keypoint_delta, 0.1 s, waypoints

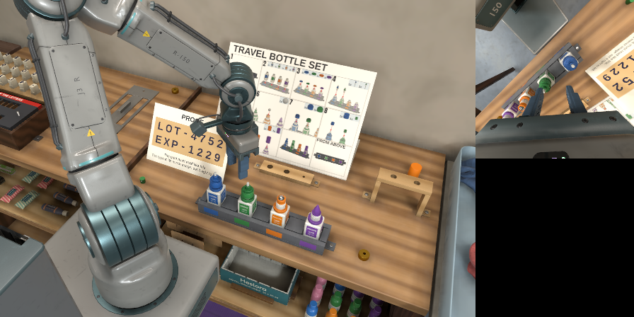R -1 665 686, 0 100 1, -48 -1 88, 42. Base. Camera 832, 0 68 73, 100 0 0

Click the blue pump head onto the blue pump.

R424504549520499518477500479 B500500500
